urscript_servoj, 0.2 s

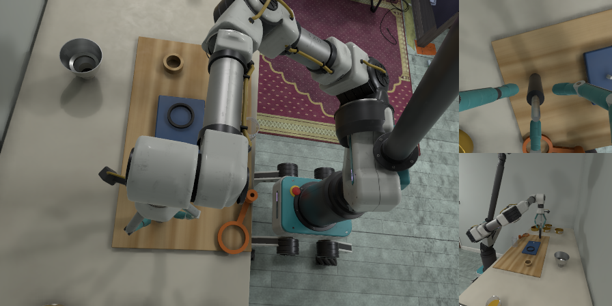R joints 141 2 -80 83 117 -103 -141, 597 154 133, 0 -1 -100, -67 -74 1, 51, tips 0 -32 200, 28 16 199, -28 16 199. Torso joints 87. Camera 587 262 817, -17 -33 -93, -98 -6 19
servoj([2.4658, 0.0271, -1.3960, 1.4439, 2.0352, -1.8049, -2.4588])
rq_move(180)
set_thumb([0.000, -0.032, 0.200])
set_index([0.028, 0.016, 0.199])
set_middle([-0.028, 0.016, 0.199])
set_torso([0.087])

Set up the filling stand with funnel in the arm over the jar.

servoj([2.4094, 0.0608, -1.4368, 1.5540, 1.9944, -1.7255, -2.4162])
rq_move(193)
set_thumb([0.000, -0.027, 0.200])
set_index([0.024, 0.014, 0.199])
set_middle([-0.024, 0.014, 0.199])
set_torso([0.084])
